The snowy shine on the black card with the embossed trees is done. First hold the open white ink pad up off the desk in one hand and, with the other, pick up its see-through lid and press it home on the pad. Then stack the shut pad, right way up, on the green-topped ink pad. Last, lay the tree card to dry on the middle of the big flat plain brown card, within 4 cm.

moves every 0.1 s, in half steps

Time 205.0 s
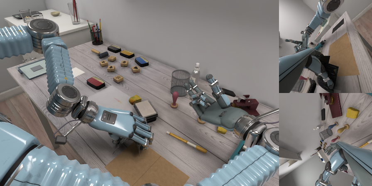C536 R541574363445431548484564575108t516523626i526655627m507655627r491563572l480561563e503585279 L489618342505596526402499522077t516460627i525369628m506364627r489372622l473369606e416551405

L538500436498538499500e523490478
L537498438498536499500e524488474
L536500442499534498500e525488472
L533500447499532498500e523490471
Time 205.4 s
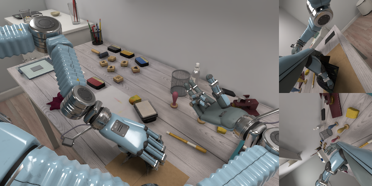C536 R541574363445431548484564575108t516523626i526655627m507655627r491563572l480561563e503585279 L498618328512596523412499547077t516460627i525369628m506364627r489372622l473369606e422548398

L524506461498524499500
L515510477498514499500
L505510491
L501508498
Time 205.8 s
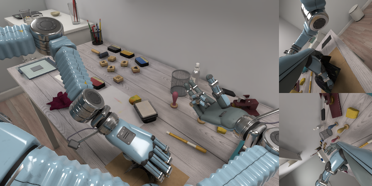C536 R541574363445431548484564575108t516523626i526655627m507655627r491563572l480561563e503585279 L501620324514597522417499555077t516460627i525369628m506364627r489372622l473369606e425548395

hold
hold
hold
L498502499
L498506499
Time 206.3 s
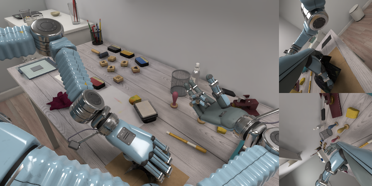C536 R541574363445431548484564575108t516523626i526655627m507655627r491563572l480561563e503585279 L501621324514597522417500555077t516460627i525369628m506364627r489372622l473369606e424549395

L500508500
L499508502t500501500
Lt500506500i500494500m500494500r500493501l500493501
Lt500515499i500481499m500484499r500478500l500480498
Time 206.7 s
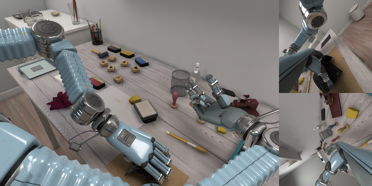C536 R541574363445431548484564575108t516523626i526655627m507655627r491563572l480561563e503585279 L501622324514597522416500555081t516463627i525368628m506363628r489370623l473367607e424550395

Lt500517498i500474497m500480497r500473498l499475494
Lt500517497i500479497m500483498l500485495
Lm500491498r500489497
Lt500504499i500497499l500498498
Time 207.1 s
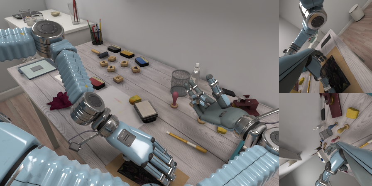C536 R541574363445431548484564575108t516523626i526655627m507655627r491563572l480561563e503585279 L501622324514597522416500555108t516482625i525340625m506341625r489343621l472343602e424550395

hold
Lt500499500r500499500
hold
hold
L500490500t500503497i500497498m500497498r500496498l500497497
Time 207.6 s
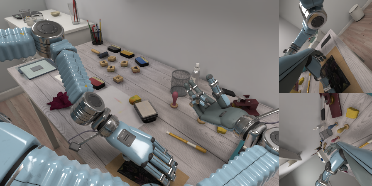C536 R541574363445431548484564575108t516523626i526655627m507655627r491563572l480561563e503585279 L501622324514597522416500555108t516483624i525340625m506340624r489340620l472341600e424550395

L498478501
L491464510499496498500
L483454522495492496500
L471452541488484492500e458496550
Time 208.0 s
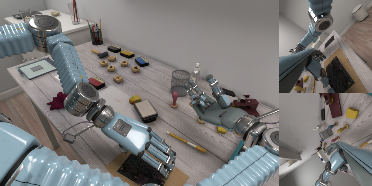C536 R541574363445431548484564575108t516523626i526655627m507655627r491563572l480561563e503585279 L498614327515597519414503551108t516486622i525337623m506337623r489336618l472338597e422547398

L459454561484476489500
L449458572483472489500
L445460578481470488500
L443460579479468487500e411532561
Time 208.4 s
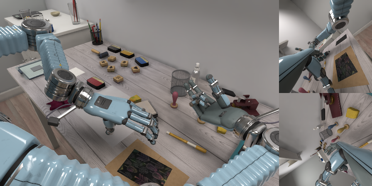C536 R541574363445431548484565575108t516523626i526655627m507655627r491563572l480561563e503585279 L488604343522597509406518530108t516486622i525337623m506337623r489336618l472338597e406553413

L444462577481468488500e411524553
L447464574483470489500e412522543
L450466569482472490500e415518533
L461474553485480493500e433512522
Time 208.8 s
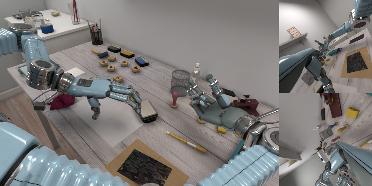C536 R541574363445431548484565575108t516523626i526655627m507655627r491563572l480561563e503585279 L477596358529596501405529506108t516486622i525337623m506337623r489336618l472338597e386558423

L475484534491486495500e459506513
L489492516
hold
hold
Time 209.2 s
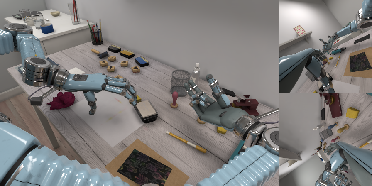C536 R541574363445431548484564575108t516523626i526655627m507655627r491563572l480561563e503585279 L475594361531595500405531501108t516486622i525337623m506337623r489336618l472338597e381558425

hold
hold
hold
hold
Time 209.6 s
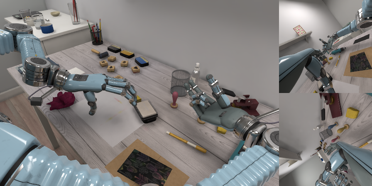C536 R541574363445431548484564575108t516523626i526655627m507655627r491563572l480561563e503585279 L475595361530595500405530501108t516486622i525337623m506337623r489336618l472338597e381558424

hold
hold
hold
hold
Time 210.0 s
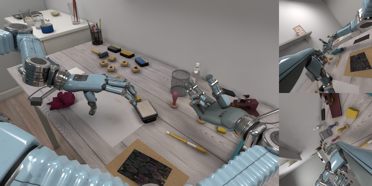C536 R541574363445431548484564575108t516523626i526655627m507655627r491563572l480561563e503585279 L475595361530595500405530501108t516486622i525337623m506337623r489336618l472338597e381558424

done
